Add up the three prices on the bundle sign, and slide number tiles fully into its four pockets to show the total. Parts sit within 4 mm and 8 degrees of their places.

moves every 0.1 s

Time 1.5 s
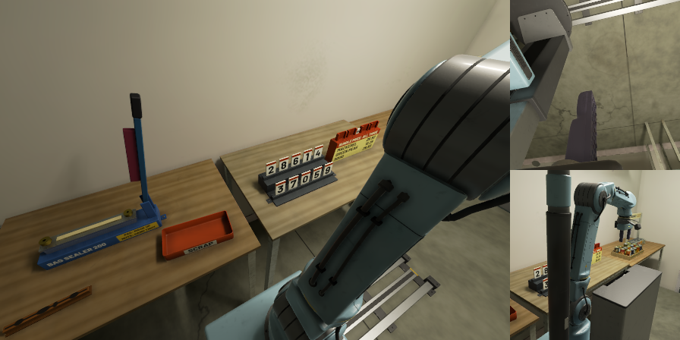C541 R615577331500600501589500546072e546521287

hold
B500498500
B500493500
B500485500
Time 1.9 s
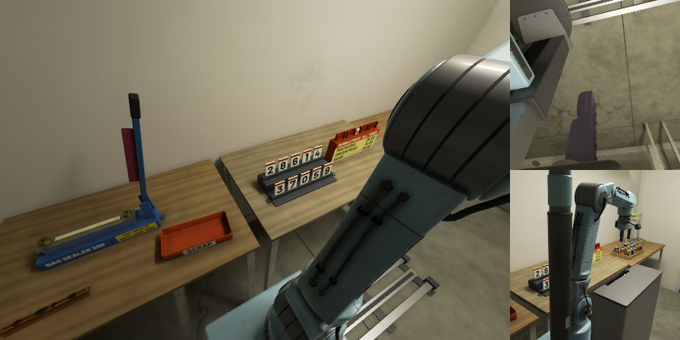C541 R615577331500600501589500546072e546521286

B500477500
B500470500
B500463499
B500457499
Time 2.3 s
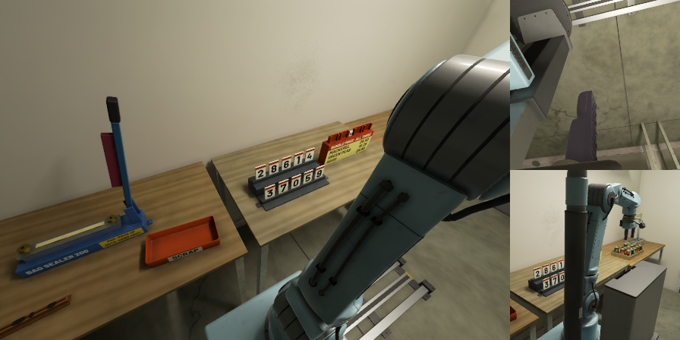C541 R615577331500600501589500546072e544521286

B500452499
B500446500
B500442500
B500437499
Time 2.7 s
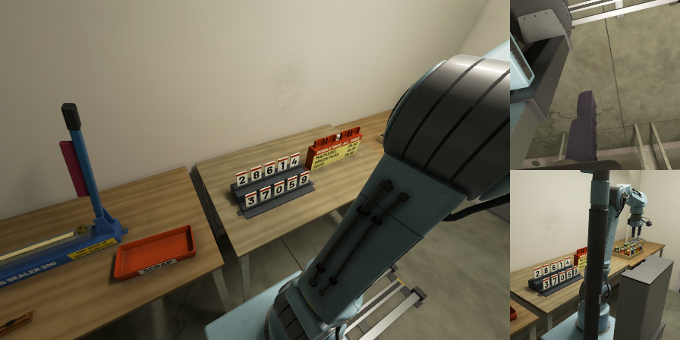C541 R615577331500600501589500546072e543521285

B500436499
B500433499
B500430500
B500430499
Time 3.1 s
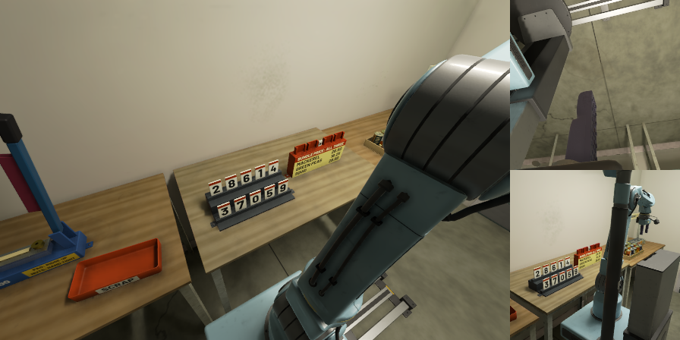C541 R615577331500600501589500546072e543521285

B500431499
B500432499
B500434500
B500438500
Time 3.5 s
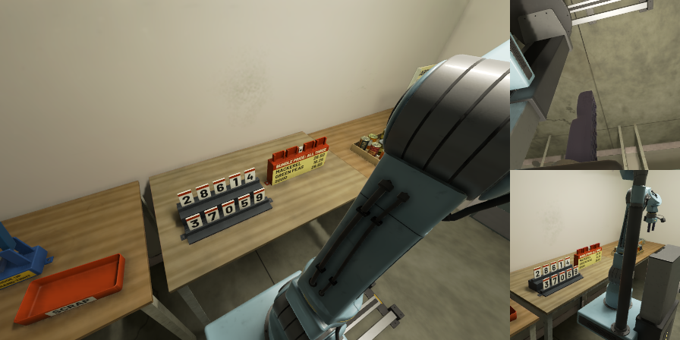C541 R615577331500600500589500546072e546521286

B501440499
B501444499
B500449499
B500454500
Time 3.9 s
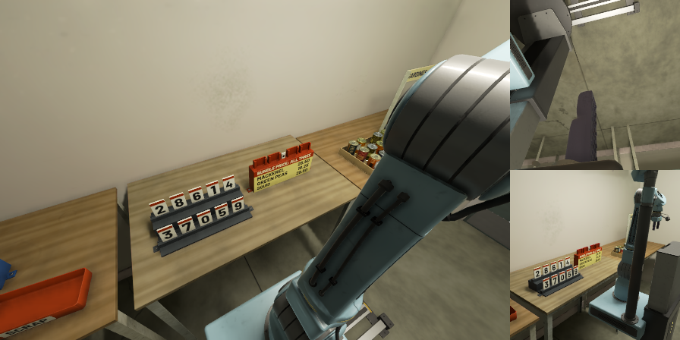C541 R615577331500600501589500546072e544521286

B500461500
B500467500
B500474499
B500481500
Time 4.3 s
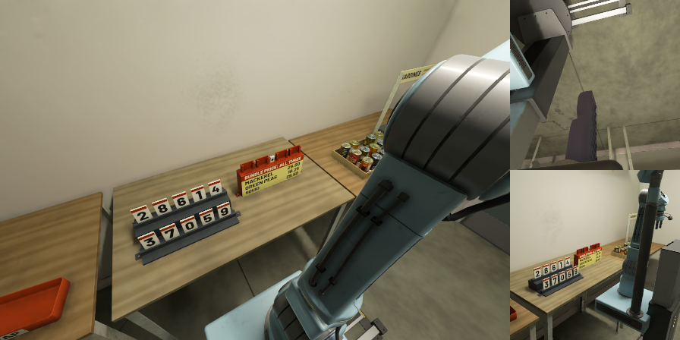C541 R615577331500600500589500546072e545521286

B500489500
hold
hold
hold
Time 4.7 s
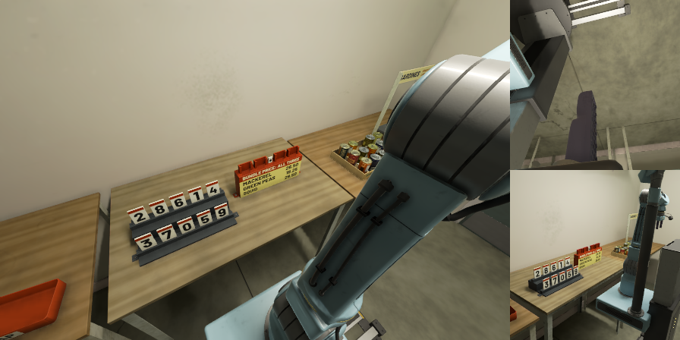C541 R615577331500600501589500546072e546521287

hold
R499501500500500500484
R492502500
R483505501
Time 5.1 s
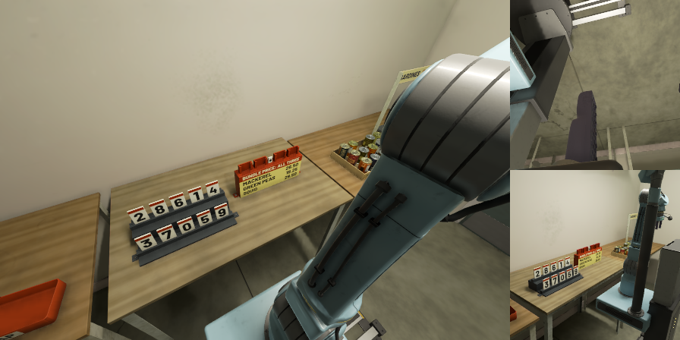C541 R612578331500600500589500546059e545521286

R469510502
R458513503
R451515503
R448516504499500500500
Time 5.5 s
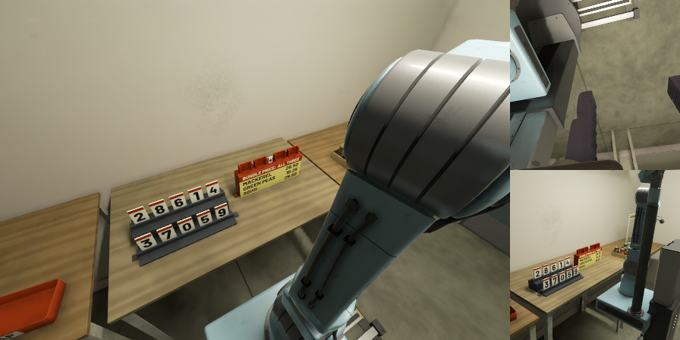C541 R594584332500600500589500546056e534519281

R448516503
R448517504
R447517503
R447517503
